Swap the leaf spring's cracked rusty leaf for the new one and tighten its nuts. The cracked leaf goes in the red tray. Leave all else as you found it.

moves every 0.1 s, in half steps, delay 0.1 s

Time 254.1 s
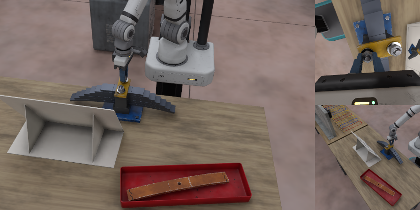C543 R477733541500600500473500404024e520615596

R500500500502620501500
R500500500502622501500
R500500500502622501500
R500500500502618501500
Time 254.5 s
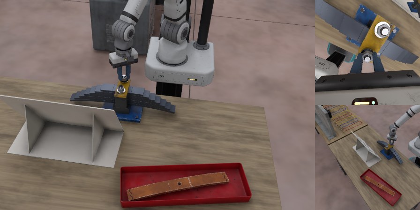C543 R477733541501600499406500465024e520615596

R500500500502602501500
R500500500502582501510
R500500500502548501500
R500500500502520501500
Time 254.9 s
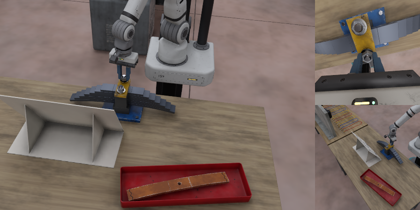C543 R477733541500600499404501529024e520615596

hold
R500500500502492501500
R500500500500452500500
R500500500501410498500
